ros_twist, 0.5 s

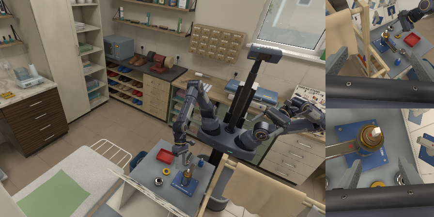R 616 -176 129, 42 37 -83, 90 -23 36, 64. L 391 139 428, 65 -54 -53, -64 -77 0, 110. Base. Camera 1275 -1 993, -73 -37 -58, -51 86 9

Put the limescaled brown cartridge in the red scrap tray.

right_twist: {linear: {x: -0.008, y: 0.070, z: 0.077}, angular: {x: 0.94, y: 0.12, z: -0.95}}
right_gripper: {position: 0.064}
left_twist: {linear: {x: -0.001, y: 0.000, z: 0.000}, angular: {x: 0.00, y: 0.00, z: 0.00}}
left_gripper: {position: 0.110}
cmd_vel: {linear: {x: 0.000, y: 0.000}, angular: {z: 0.000}}
